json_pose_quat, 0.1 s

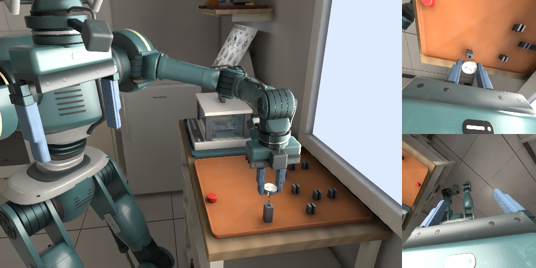R 356 -217 342, 0 0 -100, 0 -100 0, 110. L 529 130 104, 0 5 -100, 79 61 3, 32. Base. Camera 683 -456 501, -46 79 -40, 87 49 -2
{"right": {"position": [0.356, -0.217, 0.342], "rotation": [0.000, -1.000, 0.000, 0.000], "gripper": 0.110}, "left": {"position": [0.529, 0.130, 0.104], "rotation": [0.008, -0.441, -0.897, -0.022], "gripper": 0.032}, "base": [0.000, 0.000, 0.000]}

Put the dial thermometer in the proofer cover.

{"left": {"position": [0.523, 0.135, 0.144], "rotation": [0.009, -0.441, -0.897, -0.021], "gripper": 0.027}}
